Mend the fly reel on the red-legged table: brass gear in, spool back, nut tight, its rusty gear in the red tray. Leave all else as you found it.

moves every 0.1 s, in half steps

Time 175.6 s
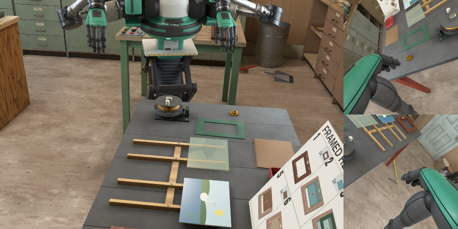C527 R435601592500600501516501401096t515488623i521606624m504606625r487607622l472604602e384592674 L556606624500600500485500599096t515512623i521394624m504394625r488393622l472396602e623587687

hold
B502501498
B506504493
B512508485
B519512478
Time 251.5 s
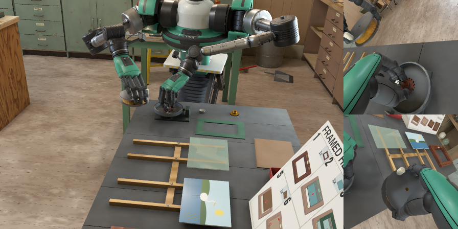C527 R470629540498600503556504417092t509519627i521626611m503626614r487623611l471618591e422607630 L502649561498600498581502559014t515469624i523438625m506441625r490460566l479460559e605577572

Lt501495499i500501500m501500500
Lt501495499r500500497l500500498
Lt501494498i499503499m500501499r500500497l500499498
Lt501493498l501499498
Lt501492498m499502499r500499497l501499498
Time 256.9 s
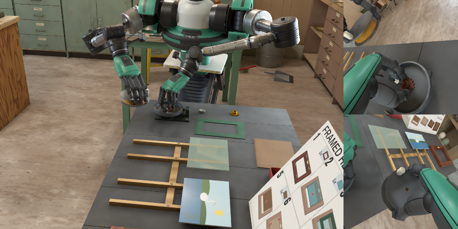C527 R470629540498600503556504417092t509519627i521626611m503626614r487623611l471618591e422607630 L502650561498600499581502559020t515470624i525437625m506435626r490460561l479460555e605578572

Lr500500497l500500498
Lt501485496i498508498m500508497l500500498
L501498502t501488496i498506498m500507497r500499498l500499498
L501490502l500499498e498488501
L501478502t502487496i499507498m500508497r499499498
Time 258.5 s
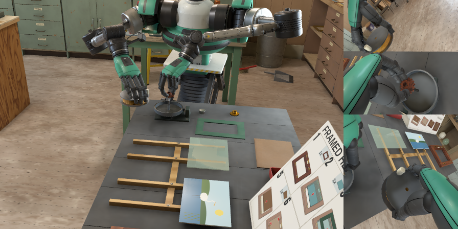C527 R470629540498600503556504417092t509519627i521626611m503626614r487623611l471618591e422607630 L502635561498600499581502559020t515470624i524437626m506435625r490457556l478459551e607570573

L517496482498496501500e513496507
L534492462496490502500e530492514
L556488434496482502500
L572486414495476503500
L579486406495474503500
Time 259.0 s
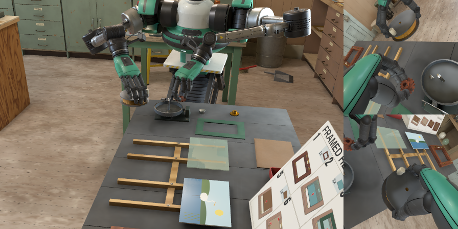C527 R470629540498600503556504417092t509519627i521626611m503626614r487623611l471618591e422607630 L515632545496600495572506570020t515470624i524437626m506435625r490457556l478459551e617570578

L582486402494474501500
L582486402494474501500e541502526
L582488402492472502500e529502521
L582492402492472502500t501487496e528506519
L582496402495472503500t501485496i499508498m500507498e521510514
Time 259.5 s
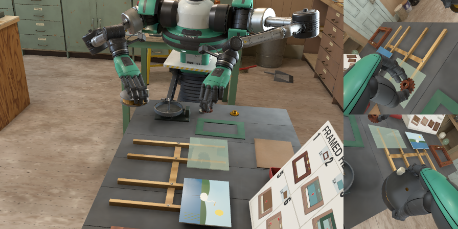C527 R470629540498600503556504417092t509519627i521626611m503626614r487623611l471618591e422607630 L538630518496599489552512585020t515470624i524437626m506435625r490457556l478459551e627572584

L581498401493472504500t501487497i499507498e515506510
L582500402492474502500t502486496
L583506404494474501500t501493498i499504499m500505499
L582512402494474501500t499510503i501496502m500497502r500501502l500500502
L559510428495480503500t499510504i501495502m500497502r500503510l501502508
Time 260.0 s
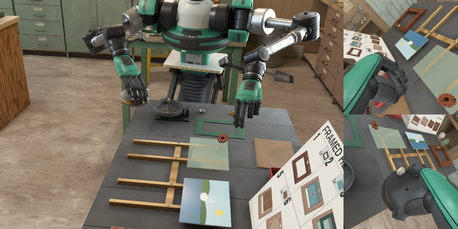C527 R470629540498600503556504417092t509519627i521626611m503626614r487623611l471618591e422607630 L560631492497598483530517594004t515461623i523442625m506442624r490458557l478459552e628575584

L524506469t500502501i500500501m500501500r500502508l501502507
L503500496497498499500t500501501i500501500m500501500r500501507l500502506
Lt500496499i500502499r500500502l500500502
L498498501t501491498i499504499m500503499r500500499l500500499
Lt499500500i500500501m500499500r500500501l501500500
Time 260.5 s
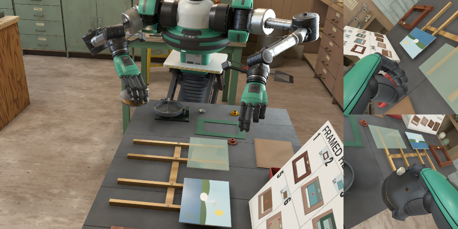C527 R470629540498600503556504417092t509519627i521626611m503626614r487623611l471618591e422607630 L561631490497598482528518594000t516458623i523444625m506444624r490460565l479461559e627576584

Lt500496499i500502500m500502500r500500499l500500499
L499500503500498500500t499509502i501496501m500496502r500500501l500500501
L497508515503490501500t500513501i500490500m500491501
L494520532507478501500t500513501i500489500m500490500
L491532552510464502500i500493500
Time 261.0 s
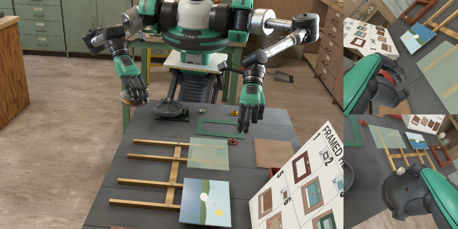C527 R470629540498600503556504417092t509519627i521626611m503626614r487623611l471618591e422607630 L560635495499599485517515597022t515471624i524435625m506434625r490460566l479461560e627576584

L487542566513454502500t500503500
L488546572514448501500
L488546572514448501500e475502482
L490538557512458501500
L492526540509472500500
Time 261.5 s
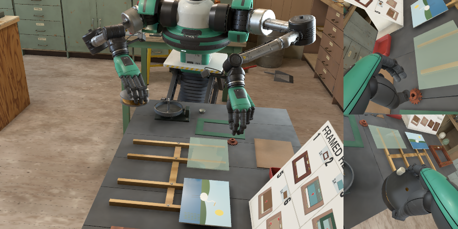C527 R470629540498600503556504417092t509519627i521626611m503626614r487623611l471618591e422607630 L557646512500600495475504597025t515473624i524433626m506433625r490460566l479461560e624577581

L496516522506484499500
hold
L501500502
hold
hold
L503510501
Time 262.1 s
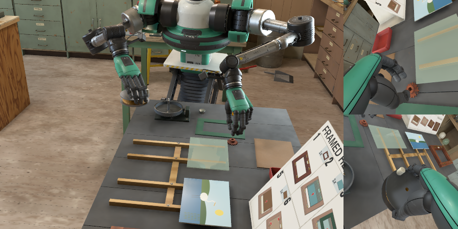C527 R470629540498600503556504417092t509519627i521626611m503626614r487623611l471618591e422607630 L557647514501600497471503596025t515473624i524433626m506433625r490460566l479461560e622578580

L507524501
L508530502
L505528502
L503526501
L500524500
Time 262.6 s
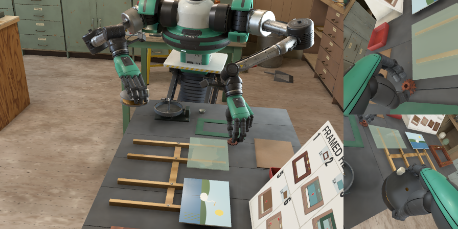C527 R470629540498600503556504417092t509519627i521626611m503626614r487623611l471618591e422607630 L558655514501600498471503596025t515473624i524433626m506433625r490460566l479461560e622581580

L500514500
hold
hold
Lt500498500i500503500m500501500
Lt500495500i500505500m500507500
L500500500i500506500m500510500
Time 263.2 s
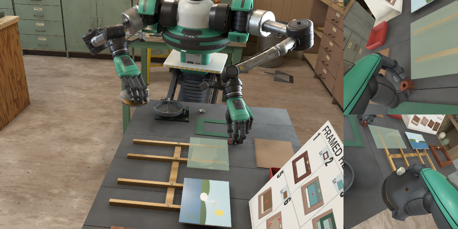C527 R470629540498600503556504417092t509519627i521626611m503626614r487623611l471618591e422607630 L558656514501600497471503596021t515471624i524436626m506435625r490460566l479461560e622582580

Lt500496500i500506500m500504500
Lt500499500i500505500m500504500
Lt500496499i499502499m500501499
Lt501490497i499504498m500503498r500500497l500500498
Lt501486495i499506497m500504497l501500497
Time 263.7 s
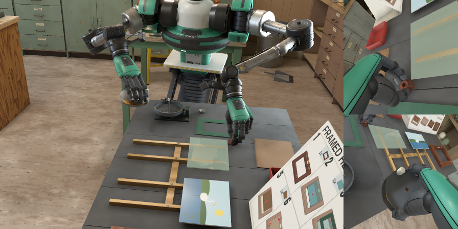C527 R470629540498600503556504417092t509519627i521626611m503626614r487623611l471618591e422607630 L558656514501600497471503596013t515468624i524439626m506441625r490460565l478461559e622582580

Lt501487496r500500497
Li499508497m499505498r500500497l501499497
Lr500500497
Lt502488497i498508498r500500497l500500498
Lm500505499r500500497l500500498
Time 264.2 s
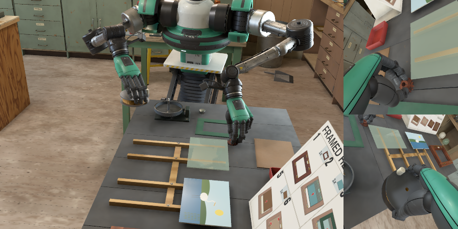C527 R470629540498600503556504417092t509519627i521626611m503626614r487623611l471618591e422607630 L558656514501600497471503596012t515467624i524440625m506442624r490460560l479460555e622582580

hold
L504492503r500499498l500499498
L508482502
L510468502
L507458501r499499499l500499499e511480508
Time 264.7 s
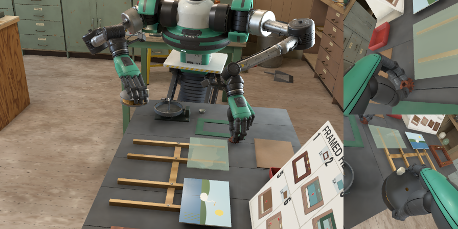C527 R470629540498600503556504417092t509519627i521626611m503626614r487623611l471618591e422607630 L560653514501600497471503596012t515467624i524439626m506442625r490459558l479459552e624581581

L505456502
L505462502
L503474501r500499499
hold
L500498500
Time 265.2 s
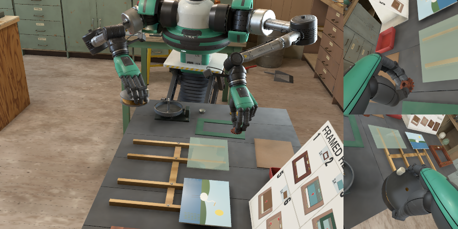C527 R470629540498600503556504417092t509519627i521626611m503626614r487623611l471618591e422607630 L561645515501600497471503596012t515467624i524439626m506442625r490458556l478458551e625578582

hold
L501500497
L509498486500502500500
L517494468498504501500
L533492442496508500500
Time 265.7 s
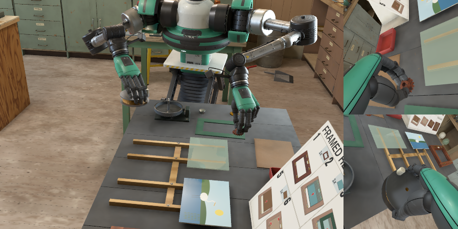C527 R470629540498600503556504417092t509519627i521626611m503626614r487623611l471618591e422607630 L562645511501600497472503596012t515467624i524439626m506442625r490458556l478458551e626578582

L546490419495510498500
L553490404495512498500
L555488399493514499500e489498492
L557488398493514499500e483498489
L558486395493514499500e473504483
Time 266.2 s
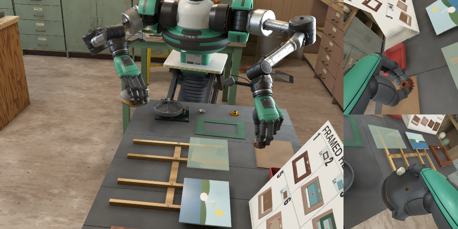C527 R470629540498600503556504417092t509519627i521626611m503626614r487623611l471618591e422607630 L576642486501600493483507598012t515467624i524439626m506442625r490458556l478458551e623578580

L558488395491514500500e462508475
L555488399491514500500e454516472
L548504416493512499500e449526473
L537522433493508499500
L523532458
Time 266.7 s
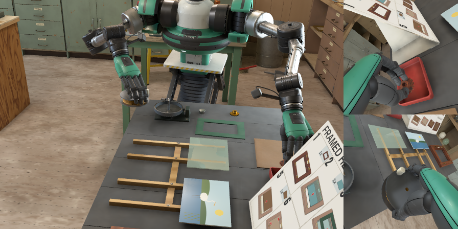C527 R470629540498600503556504417092t509519627i521626611m503626614r487623611l471618591e422607630 L589643462501599488494512599012t515467624i524439626m506442625r490458556l478458551e610584573

L509536482
L502524495
L502508499
hold
hold
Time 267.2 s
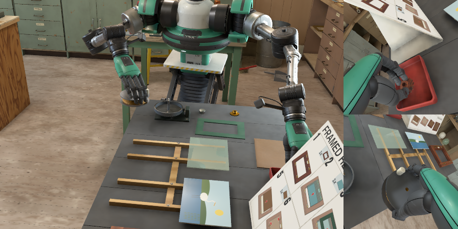C527 R470629540498600503556504417092t509519627i521626611m503626614r487623611l471618591e422607630 L591648460501599486495514599012t515467624i524439626m506442625r490458556l478458551e607587572

L497500499
L496504497
L495506496
L497506495
L497506495
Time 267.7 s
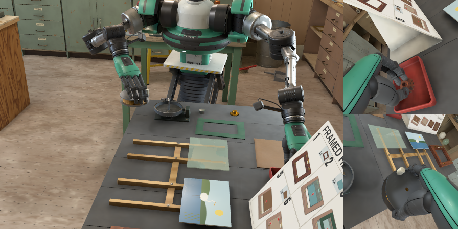C527 R470629540498600503556504417092t509519627i521626611m503626614r487623611l471618591e422607630 L590649459501599486495514599012t515467624i524439626m506442625r490458556l478458551e604589571

L495508496
L498508496
L499508498
L499510498
L497510499
